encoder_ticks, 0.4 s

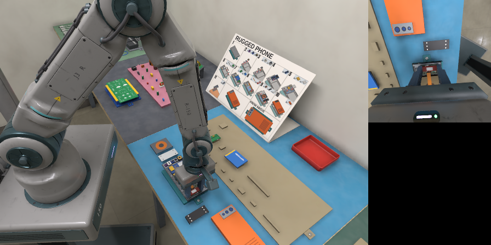R joints -5 37 0 131 0 12 64, 427 28 850, 0 0 -100, -87 -50 0, 37. Torso joints 576. Base. Camera 380 -394 1523, 3 74 -68, 100 -4 0
1997,2467,2046,3540,2050,2187,2777,37,576,0,0,2048

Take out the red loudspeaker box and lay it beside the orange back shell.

1999,2439,2046,3526,2051,2229,2774,0,576,0,0,2048
